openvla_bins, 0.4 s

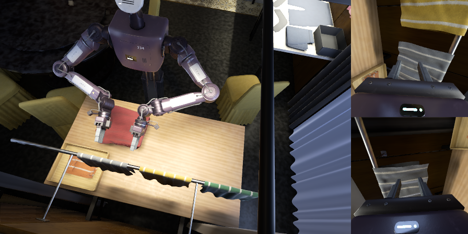R -417 126 1113, -14 96 -22, 0 23 97, 45. L -225 166 1099, -29 96 -2, -5 -3 -100, 45. Base. Camera 2265, 4 -45 -89

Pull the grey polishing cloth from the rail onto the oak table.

126 124 77 101 123 129 105 126 122 66 118 126 129 104 128 128 128
